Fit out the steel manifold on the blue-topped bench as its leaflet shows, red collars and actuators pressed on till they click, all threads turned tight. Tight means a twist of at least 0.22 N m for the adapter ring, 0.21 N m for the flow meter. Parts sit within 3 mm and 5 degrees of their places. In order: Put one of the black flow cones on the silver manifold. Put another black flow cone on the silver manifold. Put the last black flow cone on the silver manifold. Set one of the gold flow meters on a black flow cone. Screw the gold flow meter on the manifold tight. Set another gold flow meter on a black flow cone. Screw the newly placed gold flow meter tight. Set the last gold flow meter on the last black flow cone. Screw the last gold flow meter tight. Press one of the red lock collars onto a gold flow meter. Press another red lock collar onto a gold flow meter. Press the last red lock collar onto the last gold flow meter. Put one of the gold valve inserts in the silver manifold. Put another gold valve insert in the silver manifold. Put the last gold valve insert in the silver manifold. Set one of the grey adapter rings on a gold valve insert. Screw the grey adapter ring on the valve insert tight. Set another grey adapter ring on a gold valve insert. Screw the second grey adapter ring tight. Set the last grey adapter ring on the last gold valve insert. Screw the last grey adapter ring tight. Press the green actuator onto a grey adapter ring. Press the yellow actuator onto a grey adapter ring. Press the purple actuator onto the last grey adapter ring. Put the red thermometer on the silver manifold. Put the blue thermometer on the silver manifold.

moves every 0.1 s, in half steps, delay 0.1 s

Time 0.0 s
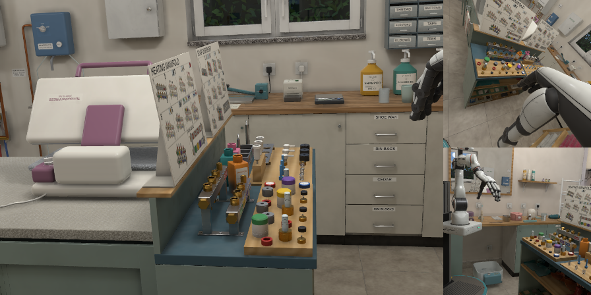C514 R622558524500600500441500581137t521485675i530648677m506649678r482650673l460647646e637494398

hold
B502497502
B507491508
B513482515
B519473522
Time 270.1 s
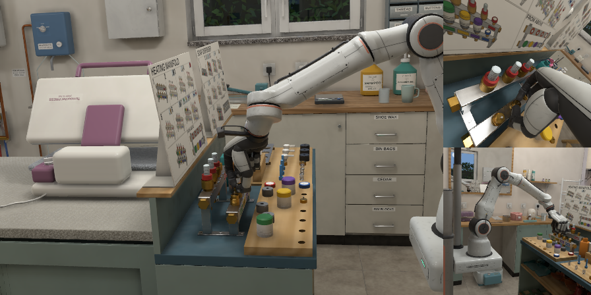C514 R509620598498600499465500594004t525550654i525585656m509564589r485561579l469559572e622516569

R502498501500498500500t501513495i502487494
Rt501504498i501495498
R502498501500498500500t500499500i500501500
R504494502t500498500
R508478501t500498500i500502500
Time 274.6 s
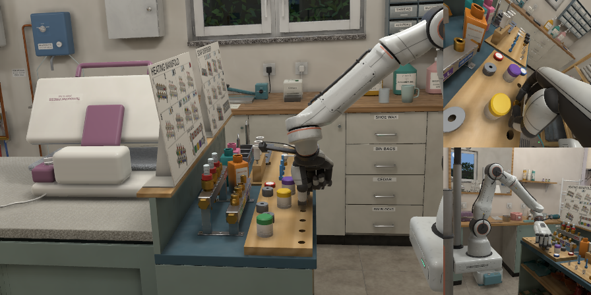C514 R557635614501600502529498596003t524549654i526585655m509561596r486558585l470558577e637512570

R500434500500498500500t502517492i502483492m500500496r499501496l500501497
R489426500500494500500m500501496r499501496l500501497
R463430500498482499500
R433444500499470497500m500502498r500502498l500501498
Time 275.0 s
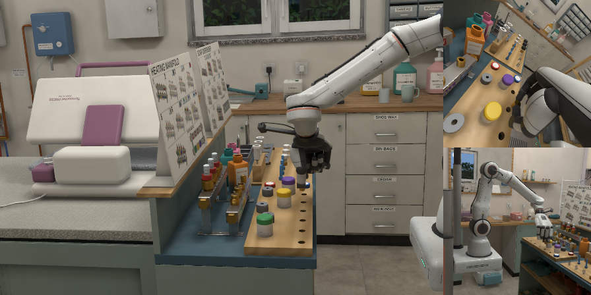C514 R555622614500600501525498597003t524549654i525585656m509562591r486559581l469559574e643511570

R409462501500458500500
R396478500500450500500
R392484500497448501500
R390484499498448504500
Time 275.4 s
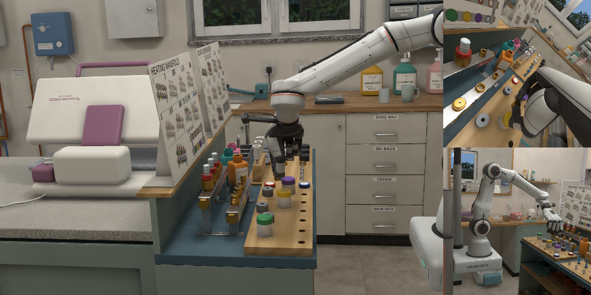C514 R532614613503600501488500599004t524549654i525584656m509563590r486560580l469560572e635512570

R400484499498454504500
R416488499498460504500
R443498502500472506500
R469508502500484506500
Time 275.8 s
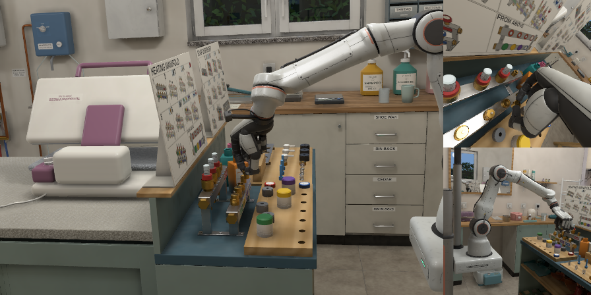C514 R514612613503600500461501592004t524549654i525584656m509563590r486560580l469560572e628514572

R489506500
hold
R502498501
hold
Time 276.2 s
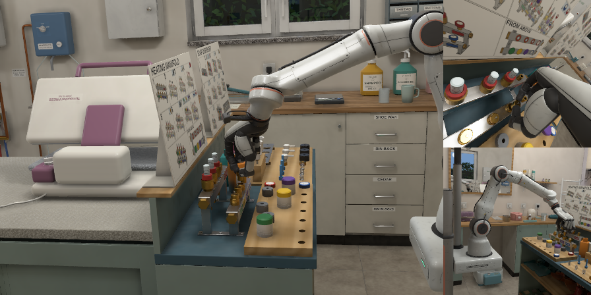C514 R511613613501600500457500590004t524549654i525584656m509563590r486560580l469560572e627515572

R502500501499500502500
R504506502497500503500
R504512502493500501500
R504514502
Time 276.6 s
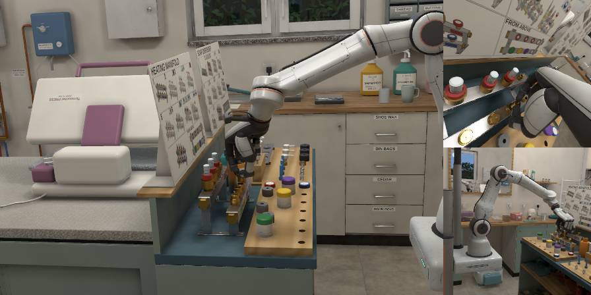C514 R511615613500600497457502590004t524549654i525584656m509563590r486560580l469560572e627515573

R502514501
R503518499
R503520499
R502512501
